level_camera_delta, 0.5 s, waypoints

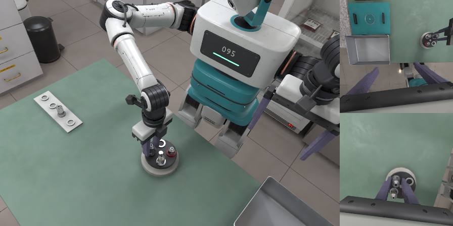R 8 745 436, 0 100 0, 68 0 74, 36. L 320 491 333, 0 100 0, -81 0 59, 128. Base. Camera 824, 8 78 62, 100 -10 0

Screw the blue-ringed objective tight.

R499500500500378500500 L500500500 B500500500
